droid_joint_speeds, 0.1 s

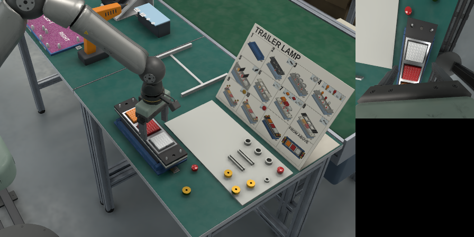R joints 1 40 -30 97 25 50 30, 542 -213 105, 0 0 -100, -95 -30 0, 90. Torso joints 515. Base. Camera 39 -1030 1089, 42 58 -70, 81 -58 1

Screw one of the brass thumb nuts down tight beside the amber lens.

[0.60, 0.05, 0.36, -0.28, -0.29, 0.08, -1.51, 0.49, 0.000, 0.000, 0.000, 0.00]
